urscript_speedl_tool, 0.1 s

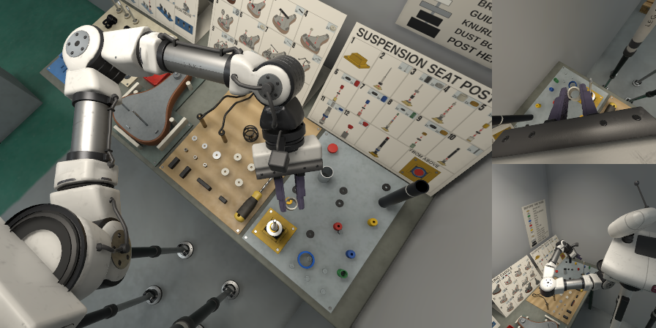R 37 503 84, 10 71 -69, -99 1 -13, 22. Base. Camera 790, -9 95 31, 100 9 0

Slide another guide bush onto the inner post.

speedl(in_tool([0.037, 0.069, 0.032, -0.14, 0.03, 0.02]), a=5)
rq_move(254)
set_base([0.000, 0.000, 0.00])
